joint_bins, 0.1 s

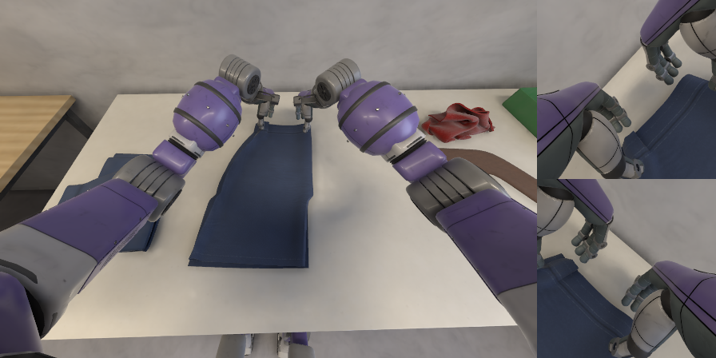R joints 80 19 -52 75 34 -68 27, 651 -62 62, 0 0 -100, 97 26 0, 47, tips 15 16 124, 21 78 125, 4 78 125, -13 79 122. L joints 73 11 -35 75 23 -73 16, 651 59 63, 0 0 -100, -96 26 0, 48, tips 15 -15 124, 21 -78 125, 4 -78 125, -12 -79 122. Torso joints 422. Base. Head 5 58. Camera 159 6 489, 53 5 -85, 9 -100 0

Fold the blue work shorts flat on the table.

128 127 128 124 128 130 127 126 128 128 128 128 128 128 128 128 128 128 128 128 129 127 128 124 128 130 127 128 128 128 128 128 128 128 128 128 128 128 128 128 128 128 128 128 128 128
